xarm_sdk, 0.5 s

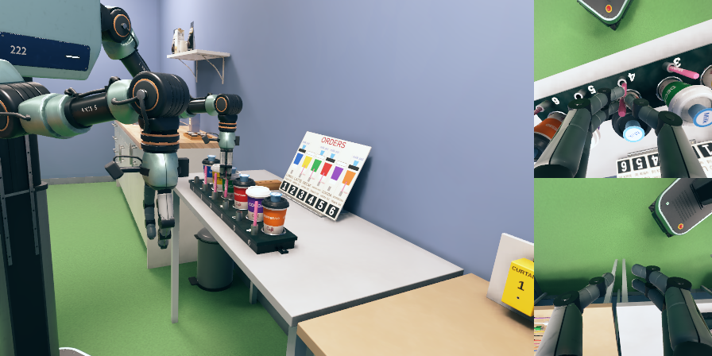R 610 -163 203, 0 0 -100, -78 62 0, 24, tips 0 -21 146, 12 20 146, -12 20 147. L 398 416 166, 0 0 -100, -51 86 0, 1, tips 0 10 146, 12 -6 146, -12 -10 148. Base. Camera 995 -616 459, -38 89 -24, 91 41 7
right.set_servo_cartesian([610.0, -162.9, 203.1, -180.0, 0.1, -128.4])
right.set_gripper_position(161)
right.move_thumb(0.0, -21.0, 145.5)
right.move_index(11.5, 19.9, 146.5)
right.move_middle(-11.5, 20.2, 147.0)
left.set_servo_cartesian([397.8, 416.0, 165.9, 179.9, -0.1, -149.2])
left.set_gripper_position(8)
left.move_thumb(0.0, 10.5, 145.6)
left.move_index(11.5, -5.9, 146.1)
left.move_middle(-11.5, -9.6, 147.5)
base.move(0.0, 0.0, 0.0)

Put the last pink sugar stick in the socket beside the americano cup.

right.set_servo_cartesian([610.1, -163.1, 203.2, -180.0, 0.1, -128.4])
right.set_gripper_position(159)
right.move_thumb(0.0, -21.1, 145.5)
right.move_index(11.5, 19.5, 146.5)
right.move_middle(-11.5, 20.1, 147.0)
left.set_servo_cartesian([402.3, 412.6, 149.8, 180.3, 0.1, -148.7])
left.set_gripper_position(0)
left.move_thumb(0.0, 7.5, 144.6)
left.move_index(11.5, -6.6, 146.0)
left.move_middle(-11.5, -4.7, 146.0)
base.move(0.0, 0.1, 0.0)
